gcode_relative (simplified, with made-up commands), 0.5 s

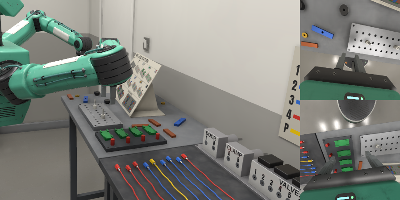R 427 -256 171, 0 1 -100, 15 99 1, 98. L 489 121 132, 0 -1 -100, -20 -98 1, 30. Base. Camera -182 -1364 549, 57 77 -29, 81 -58 6

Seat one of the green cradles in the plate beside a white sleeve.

T1 G91 G1 X28.0 Y-44.8 Z-86.7 A-0.1 B0.2 C-2.5 S98.0
T2 G91 G1 X-0.1 Y0.9 Z0.3
